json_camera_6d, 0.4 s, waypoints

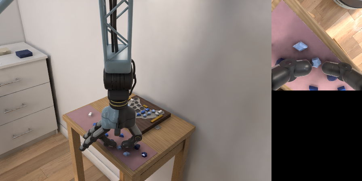R -60 200 793, -3 88 48, -100 -4 1, 16, tips 0 -21 158, 30 125 157, 0 19 160, -30 125 157. Camera 1449, 3 -88 -48
{"arm": {"position": [-0.060, 0.200, 0.793], "rotation": [-0.025, 0.481, -0.876, -0.999, -0.038, 0.008], "gripper": 0.016, "thumb": [0.000, -0.021, 0.158], "index": [0.030, 0.125, 0.157], "middle": [0.000, 0.019, 0.160], "ring": [-0.030, 0.125, 0.157]}}

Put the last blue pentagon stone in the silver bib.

{"arm": {"position": [-0.060, 0.203, 0.794], "rotation": [-0.025, 0.481, -0.876, -0.999, -0.037, 0.008], "gripper": 0.008, "thumb": [0.000, -0.016, 0.158], "index": [0.030, 0.125, 0.156], "middle": [0.000, 0.013, 0.161], "ring": [-0.030, 0.125, 0.157]}}
